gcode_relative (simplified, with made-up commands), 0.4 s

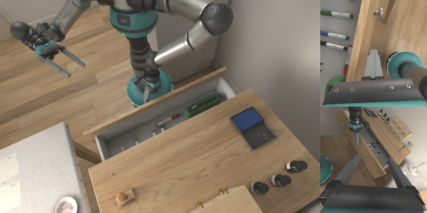R 379 -82 315, 18 86 -47, 91 4 42, 80. L 329 167 98, 35 -17 -92, -45 -89 0, 0. Camera 688 426 858, -41 -21 -89, -32 94 -8

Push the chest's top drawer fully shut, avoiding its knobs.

T1 G91 G1 X0.0 Y0.1 Z0.0
T2 G91 G1 X18.0 Y18.6 Z-19.3 A-0.6 B-0.2 C1.4 S0.4
